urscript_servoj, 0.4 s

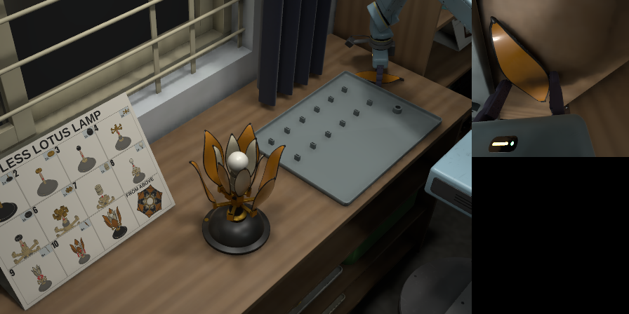R joints 13 68 -15 82 7 41 100, 588 -232 13, -8 -5 -100, 57 -82 0, 68. Torso joints 533. Base. Camera -198 1280 1139, 50 -55 -67, -73 -68 2
servoj([0.2304, 1.1882, -0.2661, 1.4361, 0.1220, 0.7105, 1.7506])
rq_move(16)
set_torso([0.533])
set_base([0.000, 0.000, 0.0000])

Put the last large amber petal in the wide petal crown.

servoj([0.2290, 1.1877, -0.2662, 1.4402, 0.1233, 0.7075, 1.7518])
rq_move(33)
